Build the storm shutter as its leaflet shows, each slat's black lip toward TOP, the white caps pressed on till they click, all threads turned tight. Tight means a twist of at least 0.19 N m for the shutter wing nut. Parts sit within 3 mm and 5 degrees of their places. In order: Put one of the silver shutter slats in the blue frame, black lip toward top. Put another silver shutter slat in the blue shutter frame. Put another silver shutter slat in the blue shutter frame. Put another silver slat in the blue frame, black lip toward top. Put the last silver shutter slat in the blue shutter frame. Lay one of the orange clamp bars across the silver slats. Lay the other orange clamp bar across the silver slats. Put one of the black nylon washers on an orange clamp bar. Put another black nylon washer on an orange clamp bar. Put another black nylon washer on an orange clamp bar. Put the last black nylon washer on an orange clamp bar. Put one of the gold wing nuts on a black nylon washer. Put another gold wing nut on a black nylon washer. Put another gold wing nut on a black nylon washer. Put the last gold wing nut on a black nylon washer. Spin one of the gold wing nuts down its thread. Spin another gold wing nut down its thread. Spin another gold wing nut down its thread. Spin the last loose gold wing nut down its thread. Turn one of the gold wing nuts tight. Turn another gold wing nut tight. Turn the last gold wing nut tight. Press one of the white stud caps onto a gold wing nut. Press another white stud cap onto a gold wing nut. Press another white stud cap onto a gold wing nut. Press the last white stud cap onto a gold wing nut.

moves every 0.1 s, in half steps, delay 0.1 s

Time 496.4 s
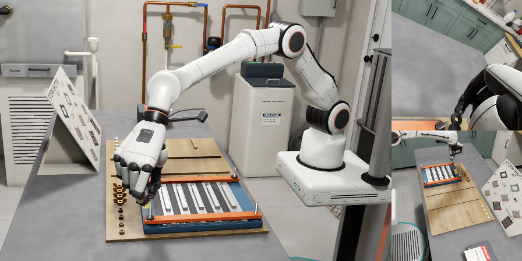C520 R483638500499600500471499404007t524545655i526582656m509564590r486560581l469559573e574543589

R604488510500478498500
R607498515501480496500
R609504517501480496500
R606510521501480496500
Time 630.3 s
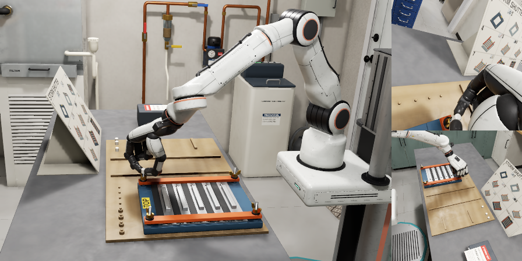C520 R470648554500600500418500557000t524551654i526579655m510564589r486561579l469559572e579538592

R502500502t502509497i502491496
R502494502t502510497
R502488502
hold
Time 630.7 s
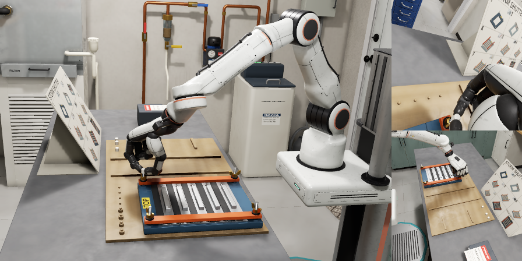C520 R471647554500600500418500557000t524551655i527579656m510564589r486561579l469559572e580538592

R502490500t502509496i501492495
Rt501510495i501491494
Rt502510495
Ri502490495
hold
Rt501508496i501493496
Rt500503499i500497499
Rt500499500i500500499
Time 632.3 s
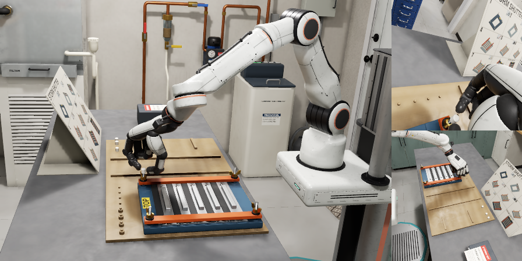C520 R471646554500600500418500557012t524543655i525590656m509563597r486558585l469557577e580538592

Rm500500503r500498505l501499506
R502496502m500500503
R501488504m500500503r500500503
R499480508r500501502
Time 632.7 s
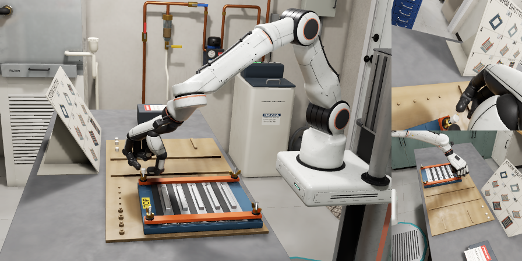C520 R471646554500600500418500557012t524543655i525590656m509562602r486556591l470556583e580538592

R492472525r500501502
R485470546l500500501
R476476573
R469484593
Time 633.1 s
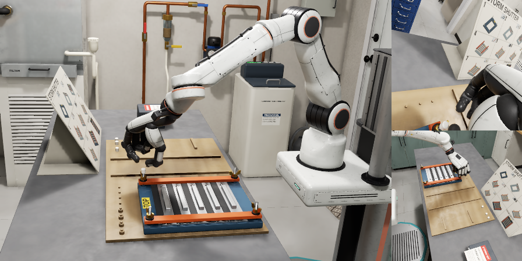C520 R468641561500600500418500557012t524543655i525590656m509562605r486557593l469556585e581536597

R466488602
R467490605
R468492603l501500500
R465494604
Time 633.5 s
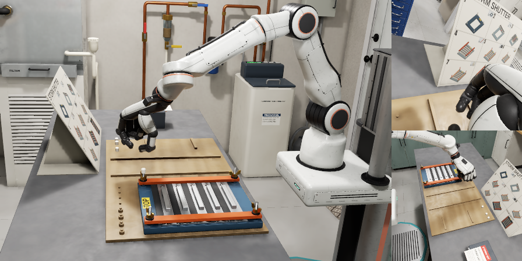C520 R460639583501600499418501557012t524543655i525590656m509562605r486557593l469556585e580534605

R465496604
R465500604
R466506600
R466512600
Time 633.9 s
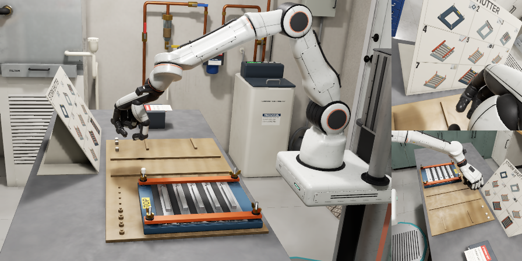C520 R452639606501600499418501557012t524543655i525590656m509562605r486557593l470556585e576536611

R466518600
R466524598
R466528598
R469532593
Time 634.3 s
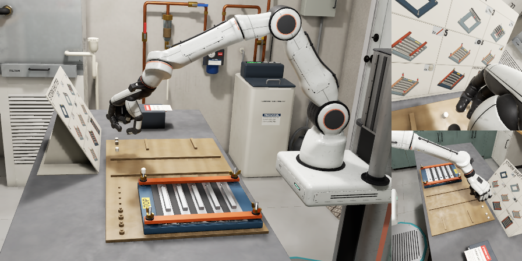C520 R444644628501600499418501557012t524543655i525590656m509562605r486557593l470556585e569540618

R472536583
R476536569
R486528542
R493516519
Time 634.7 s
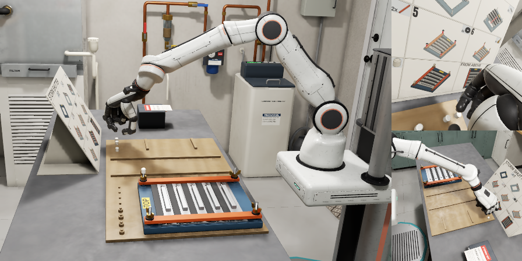C520 R438652645501600499418501557012t524543655i525590656m509562605r486557593l470556585e563545624

R497506504
hold
R502500498
hold
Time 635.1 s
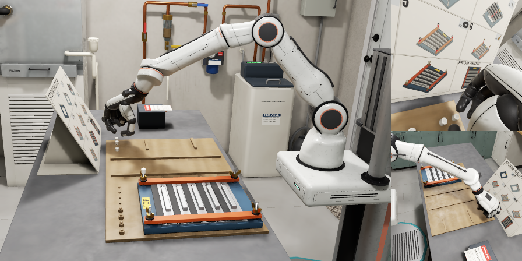C520 R437653646500600500418500557012t524543655i525590656m509562605r486557593l470556585e562545624

hold
hold
R502498498
R503498496
hold
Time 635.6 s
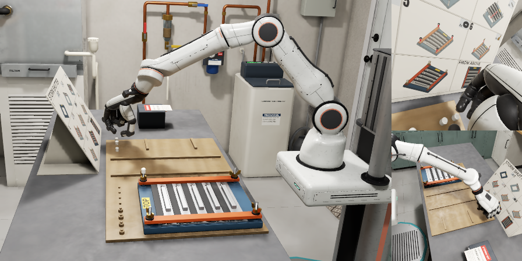C520 R437653646500600500418500557012t524543655i525590656m509562605r486557593l470556585e562545624

hold
hold
R500504500
R498510500
R496518497
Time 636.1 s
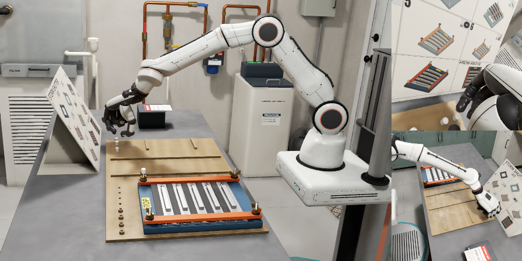C520 R437654646500600500418500557012t524543655i525590656m509562605r486557593l470556585e562546624

R494524497
R494524497
R496522497
R500518500
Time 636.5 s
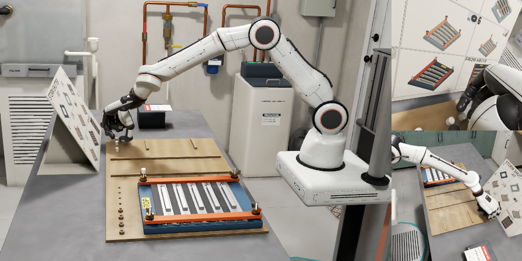C520 R435660645500600500418500557012t524543655i525590656m509562605r486557593l470556585e559549624

R502516500
R502510500
R502506500
hold
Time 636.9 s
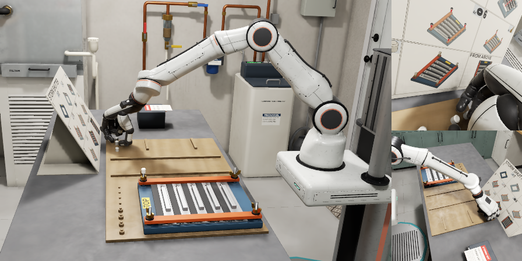C520 R435663645500600500418500557012t524543655i525590656m509562605r486557593l470556585e558549624

hold
Rt500502500i500499501
Rt500505500i500496501
hold
Ri500496501
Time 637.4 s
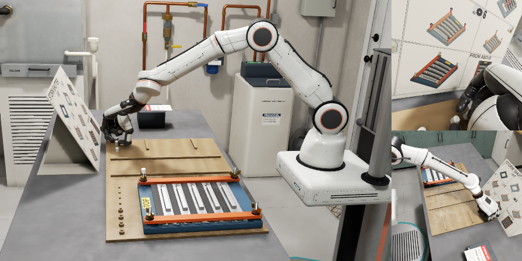C520 R435662645499600500418500557008t524546655i525588656m509562605r486557593l470556585e558549624

Rt500502500i500496501
Rt500502500i500496501
Rt500503500i500495500
Rt500504500i500495500
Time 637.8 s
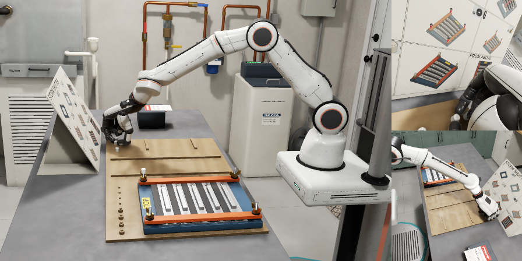C520 R435662645499600500418500557002t524549655i525583656m509562605r486557593l470556585e558549624

Rt500504500
Rt500501499i500499500l500500499
R504506499t501504497i501495498m500500496r500501497l500500497
Rt502508495i502492495m500499495r500500496l501500496
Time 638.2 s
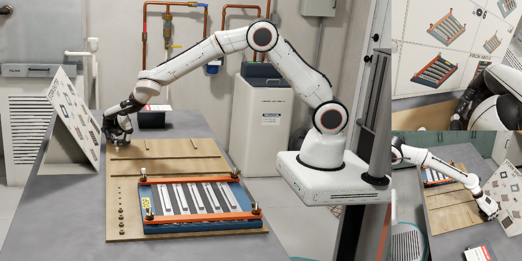C520 R435662645499600500418500557000t524551655i526581656m509562605r486557593l470556584e558549624

Rt501509496m500500495r500500496l501501496
Rt501509496i501491496m500500495r500500496l501501496
Rm500500496r500500496l501501497
Rm500500496r500501496l500501497
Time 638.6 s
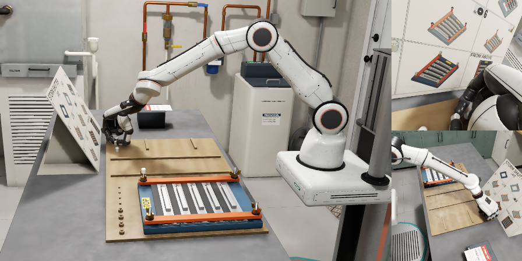C520 R435663645500600500418500557000t524552653i526580655m509562598r486557588l470557579e558550624

Ri501492497m500500496r500501496l500501497
R504500501m500500496r500501496l500501497
R504492499m500500496r500501496l500501497
R505480495
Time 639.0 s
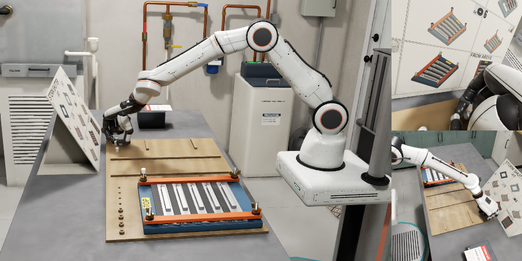C520 R435662645500600500418500557000t524552654i526580656m509562592r486558582l470558574e558549624

R509464479t501506498i501495498m500501497r499502498l500501498
R516452460t501503499i501497499m500502498r499502498l500501498
R523450435
R530456415500498498500r500502499
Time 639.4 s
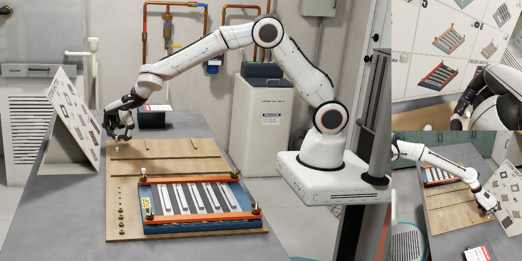C520 R438653636499600500418500557000t525551654i526580656m509564589r486560579l469560572e564544620

R534458404t501505498i501495497
R534460400500498498500t501506498i501494497
R534462400t501507497i501493496
R536466398498498498500t501508496i501492496
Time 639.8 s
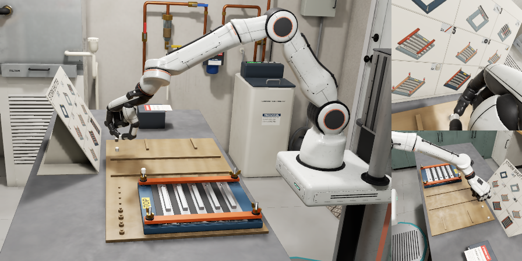C520 R445645615499600501417499556000t525552654i526580656m509564589r486561579l469560572e571539613

R537468396498496500500t501509496i501491496
R534472398
R534478398
R535484396498498498500
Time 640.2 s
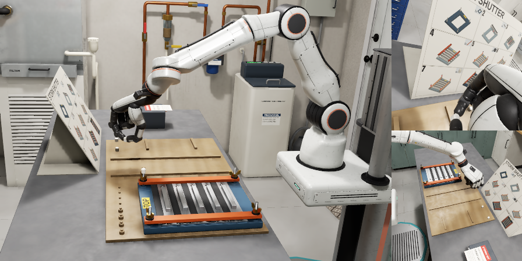C520 R453639592499600500416499555000t525552654i526580656m509564589r486561579l469560572e577536606

R535488392
R535492396500498498500
R537496394
R537498394498496498500
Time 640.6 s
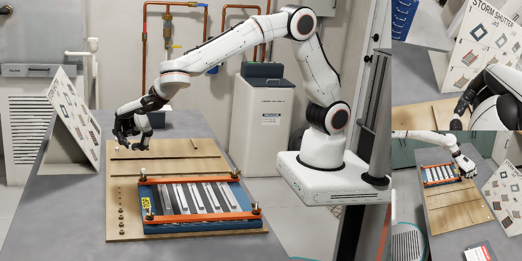C520 R459637571499600501416499554000t525552654i526580656m509564589r486561579l469560572e579536601

R535500396
R535502394
R535502394498498498500
R534502398
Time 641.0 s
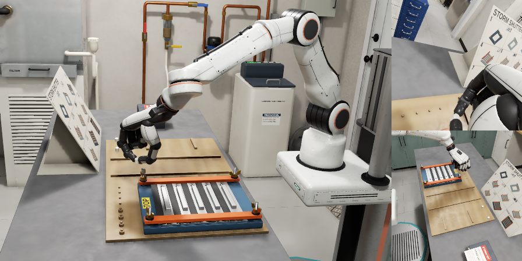C520 R467638548500600501415499552000t525552654i526580656m509564589r486561579l469560572e580538592

R535502396498496500500
R535502396
R535504396
R534506398498498500500
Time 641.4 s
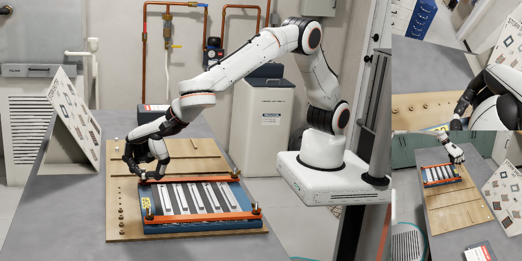C520 R475639524500600501414499551000t525552654i526580656m509564589r486561579l469560572e580543582

R531508407
R527508421498498500500
R519510450
R510508475
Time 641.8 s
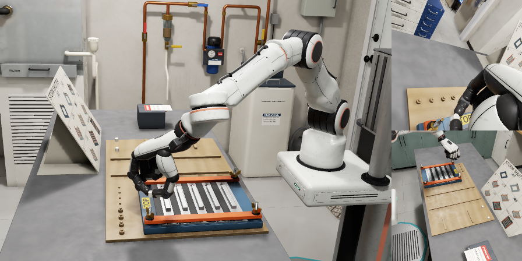C520 R481641504500600501414499550000t525552654i526580656m509564589r486561579l469560572e579551571

R503504492
Rt501507497i501492496
Rt501504499i501495498
Rt501503499i501496498
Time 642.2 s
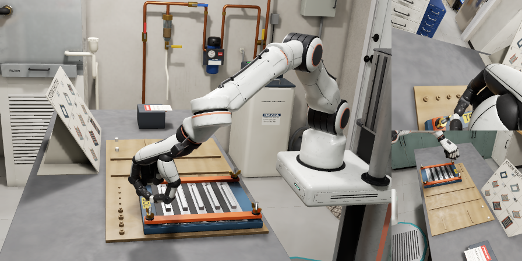C520 R482642502500600500413500550000t525552654i526580656m509564589r486561579l469560572e579553568

hold
hold
R501496504
R501496506
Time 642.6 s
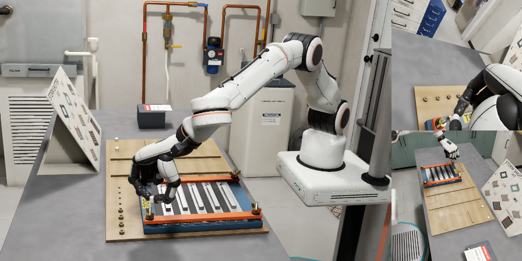C520 R482642502500600500413500550000t525551654i526580656m509564589r486561579l469560572e579553569

hold
hold
hold
R501504494500498500500
R498510488
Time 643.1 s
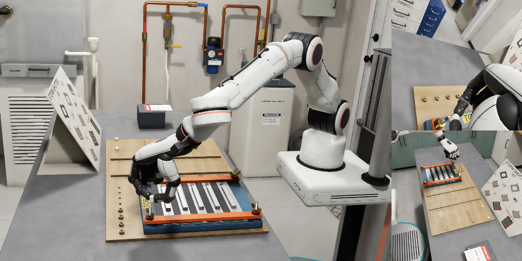C520 R482642502500600500413500549000t525551654i526580656m509564589r486561579l469560572e578553569

R497512492
R498510500
R497506506
R499504506
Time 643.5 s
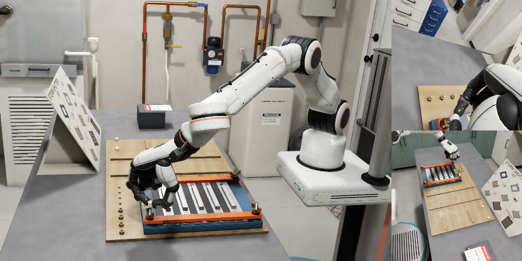C520 R481645501500600500413500549000t525551654i526580656m509564589r486561579l469560572e578554567

R501506504
R501504504
R501502504
hold
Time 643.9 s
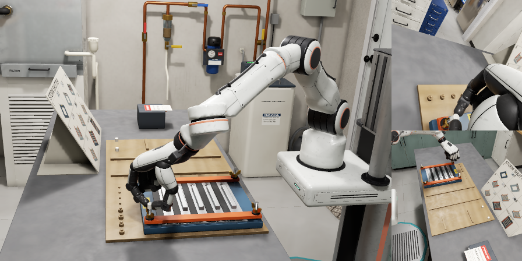C520 R481646502500600500413500549000t525551654i526580656m509564589r486561579l469560572e577555567

hold
R502498500
R502500500
R502506500
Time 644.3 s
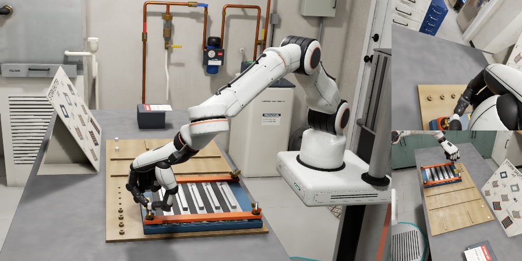C520 R481647501500600500413500549000t525551654i526580656m509564589r486561579l469560572e577555567

R502510500
R502512500
R502514502t500505498
R502514502t501506498i501495498
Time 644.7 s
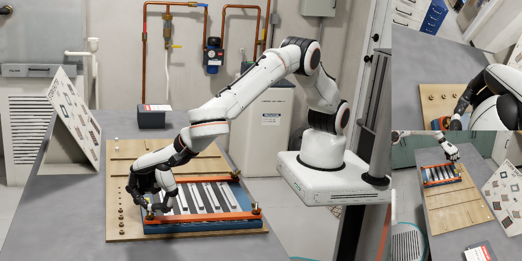C520 R481648501499600500413500549000t524551654i526580655m509564589r486561579l469560572e577555567

R502512502t501507498i501494497
R502504502t502508498i501493497
R502498502t502509498i501492497
R502492502t502510497i501491496
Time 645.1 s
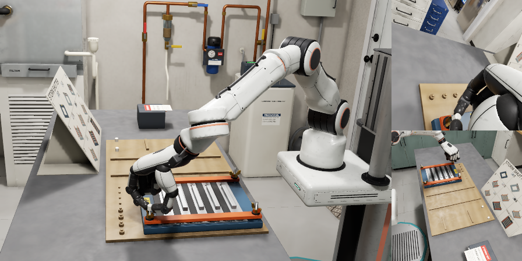C520 R481648501500600500413500549000t524551654i526579655m509564589r486561579l469560572e577555567

R502488502
R502490502
R502490502t502508497i502492496
Rt502509496i502491496
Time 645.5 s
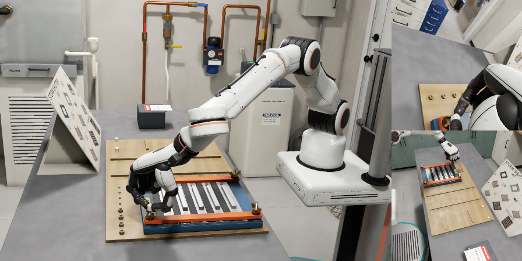C520 R481648501500600500413500549000t524552655i526580656m509564589r486561579l469560572e577555567

Ri502491495
Rt502511496i502490495
Rt502511495
Rt501508496i501492496
Rt500502499i500497499
Rt500499500i500500499
Rt500499499i500501499
Rt501498499i500502499
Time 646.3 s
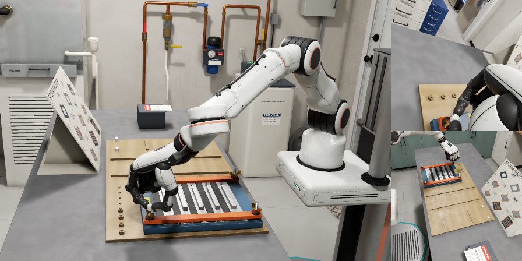C520 R481647501500600500413500549001t524550656i526581657m509564589r486561579l469560572e577555567

Rt501498499
Rt500495500i499506500m500499503r500499502l500499502
Rt500494500i499507500m500499508
Ri499506500m500498510r500497508l501497507
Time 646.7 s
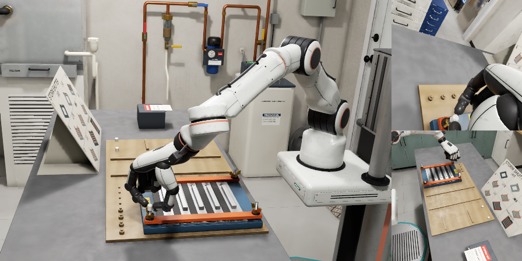C520 R481647501500600500413500549009t525545655i526587656m509563593r486560581l468559573e577555567

Rt500498500m499499510r500498505l502496506
Ri499501500m499500507r500498509l501498507
Rm500500505r500499507l501500505
R502496502r500499506l500501504
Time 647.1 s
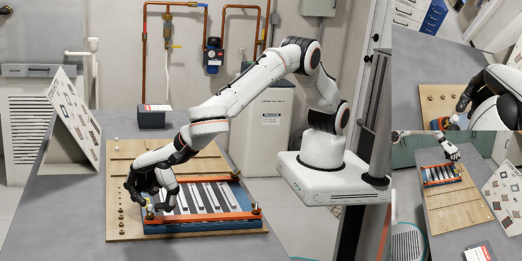C520 R481647501500600500413500549012t525543655i525590656m509561604r486557591l470556582e577555567

R501488504l500500503
R499480508
R494472525500504500500
R487470547500510500500l501500500
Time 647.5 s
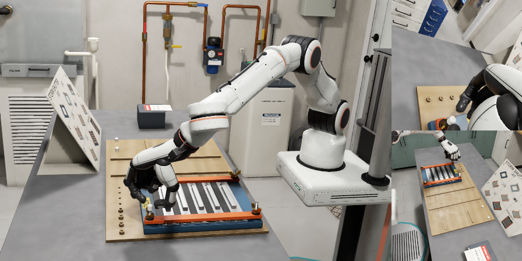C520 R480644502500600500413500550012t525543655i525590656m509561605r486557594l469556585e577554568

R480476574500514500500
R473486593500518500500
R472490603500520500500
R471492605500520498500
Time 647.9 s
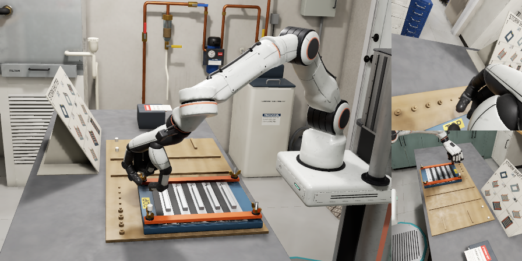C520 R474640522500600499421500561012t525543655i525590656m509561605r486557594l470556585e577548576

R471492607500520500500
R472494603502520500500
R472494603502522500500
R469496607502522500500
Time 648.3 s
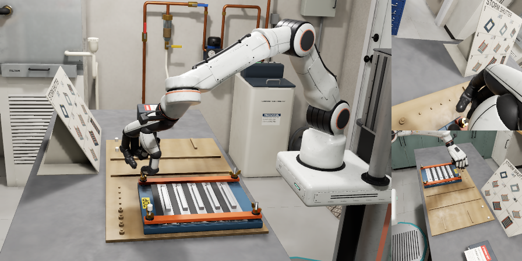C520 R468639542500600499429501571012t525543655i525590656m509561605r486557594l470556585e575545583

R469496607502520500500
R469496605502520500500
R470500603502520500500
R471502605502520500500
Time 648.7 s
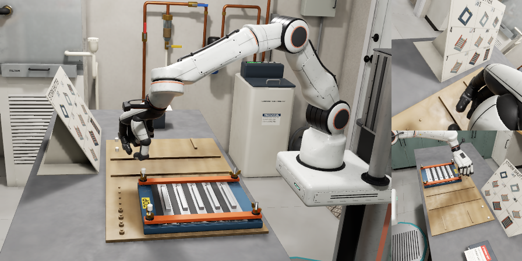C520 R461638565500600499442501581012t525543655i525590656m509561605r486557594l470556585e572544590

R472506603502522500500
R470508603502522500500
R470514603502520500500
R471516605502520500500
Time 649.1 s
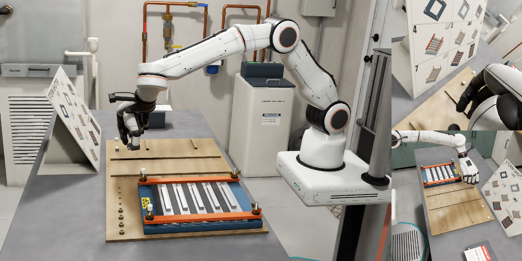C520 R453641590500600499457501590012t525543655i525590656m509561605r486557594l470556585e566546598

R472520603502520500500
R470522601502520500500
R470524599502520502500
R470524597502518502500
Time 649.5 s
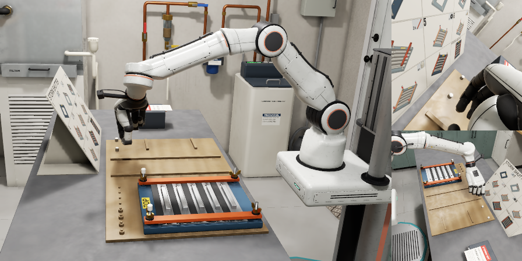C520 R447645610501600499470501595012t525543655i525590656m509561605r486557594l470556585e560550603

R476526588502516502500
R480528572502514500500
R488524545502510500500
R495516522
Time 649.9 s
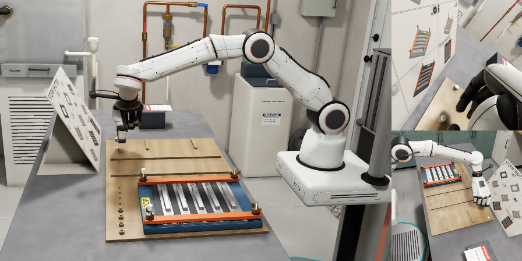C520 R441652628501600500481501598012t525543655i525590656m509561605r486557594l470556585e552556609

R499504506
hold
hold
hold
hold
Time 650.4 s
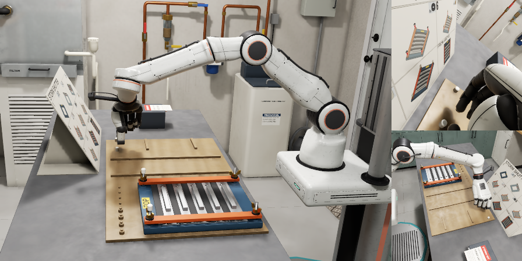C520 R441653629500600500482500598012t525543655i525590656m509561605r486557594l470556585e551558610

hold
R502500498
hold
R502498498
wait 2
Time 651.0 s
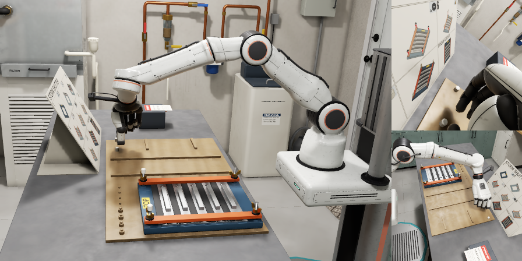C520 R441653629500600500482500598012t525543655i525590656m509561605r486557594l470556585e551558610

R500504502
R498512502
R496520501
R496524501
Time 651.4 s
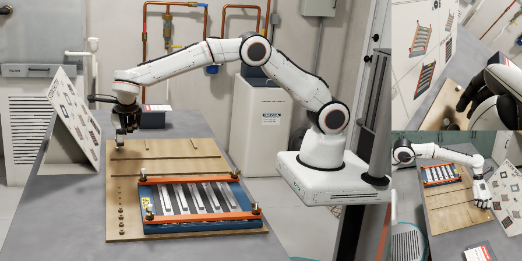C520 R440655629501600500482500598012t525543655i525590656m509561605r486557594l470556585e550559610

R496526501
R498524502
R500518502
R502514500
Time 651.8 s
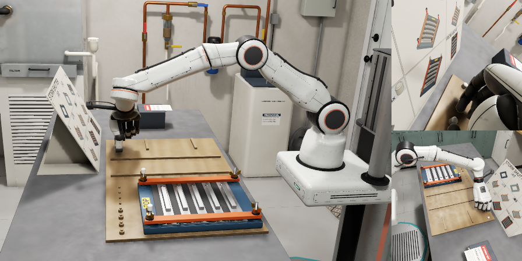C520 R439661629501600500482500598012t525543655i525590656m509561605r486557594l470556585e548562610

R502512500
R502506500
R502504500
Ri500501501
Rt500503500i500498501
Rt500505500i500496501
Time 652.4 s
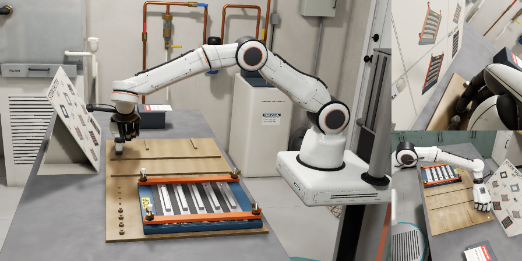C520 R439663629500600500482500598012t524543655i525590656m509561605r486557594l470556585e548563610

hold
Rt500503500i501496501
Rt500502500i501496501
Rt500502500i501496501
